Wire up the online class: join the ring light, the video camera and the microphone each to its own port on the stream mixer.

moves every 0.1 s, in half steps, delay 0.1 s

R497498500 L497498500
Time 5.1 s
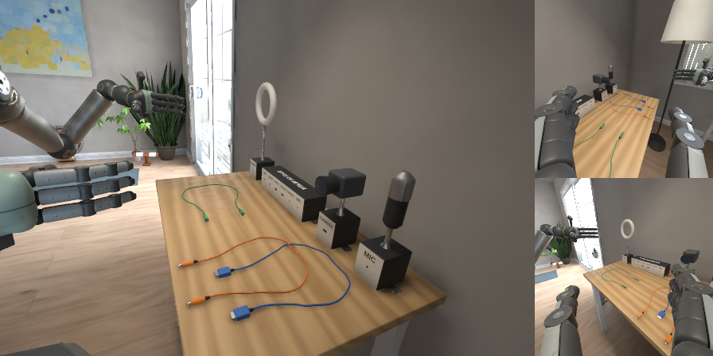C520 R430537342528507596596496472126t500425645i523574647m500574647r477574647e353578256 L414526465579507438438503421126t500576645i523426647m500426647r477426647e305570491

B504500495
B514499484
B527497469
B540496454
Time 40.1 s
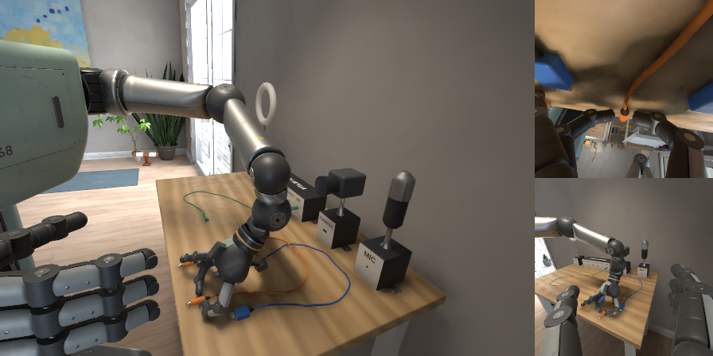C520 R461537300563507577578496437126t500425645i523574647m500574647r477574647e357578251 L471605349444580481543509410021t500520628i523397629m500481631r477398629e472515421

Lt500496501m500505500
Lm500505500
Lm500505500
Lt500497500m500505500
Lt500497500m500505500
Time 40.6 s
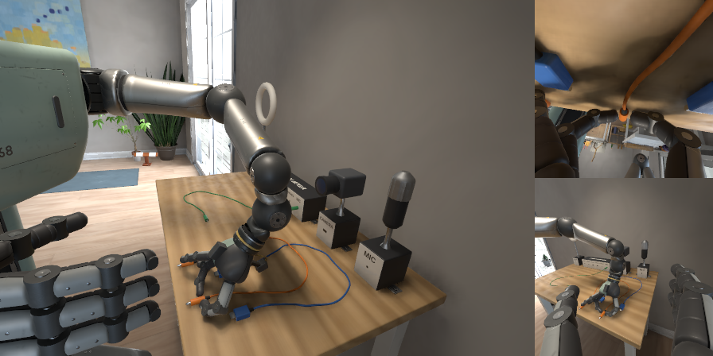C520 R461537300563507577578496437126t500425645i523574647m500574647r477574647e357578251 L471605349444580481543509410013t500517629i523397629m500486631r477398629e472515421

Lt500497500m500505500
Lt500496500m500505500
Lt500501500m500501499
Lt500500499i500502502m500503497r500501501
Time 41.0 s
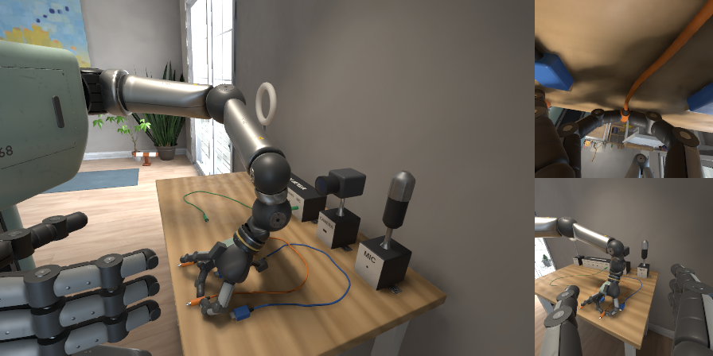C520 R461537300563507577578496437126t500425645i523574647m500574647r477574647e357578251 L471605349444580481543509410007t500514629i523397629m500490631r477398629e472515421

Lt500498498i500506505m500506496r500506505
Lt500497498m500507496
Lt500496498i500506505r500506505
Li500506505r500506505
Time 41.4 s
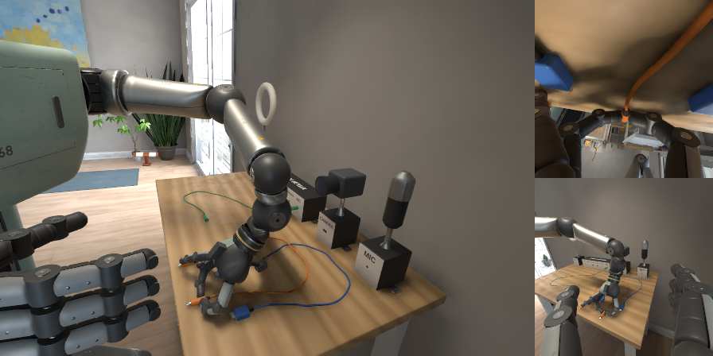C520 R461537300563507577578496437126t500425645i523574647m500574647r477574647e357578251 L471605350443580481543510410006t500515628i523399631m500491630r477402633e472515421

Li500506505r500507505
Li500506505m500507497r500507505
Li500506505r500507504
L497496502t500494497m500510495r500506503
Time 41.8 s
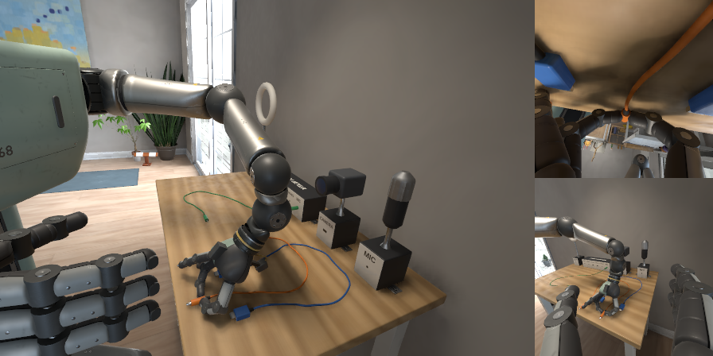C520 R461537300563507577578496437126t500425645i523574647m500574647r477574647e357578251 L471605350443580482543510410006t500515628i523400632m500491630r477410639e472515421

L497480507499498498500t500488493i500506505m500518488r500503502
L500464514500492500500t500482488i500506505m500526479r500504502
L503464535501478502500t500483489i500506505m500525480r500506503
L504472558505464504500t500485491i500507505m500522484
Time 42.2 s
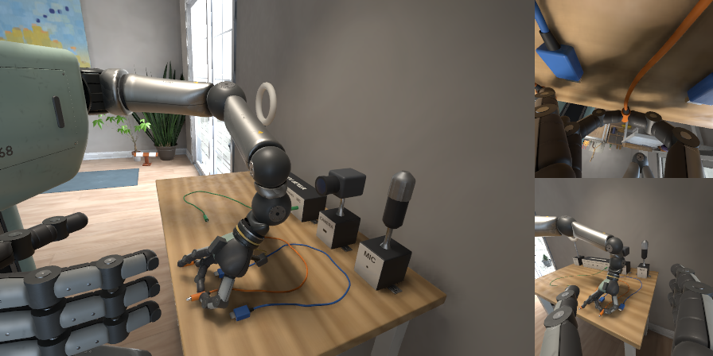C520 R461537300563507577578496437126t500425645i523574647m500574647r477574647e357578251 L471600351444581480547511412006t500514629i523406636m500491630r477415642e472513429

L505478577507454507500t500489494i500507504m500517489r500507503
L507482586507448507500t500491495i500504502m500515491r500506503
L506482591507442510500r500504502
L506480591507442510500i500504502
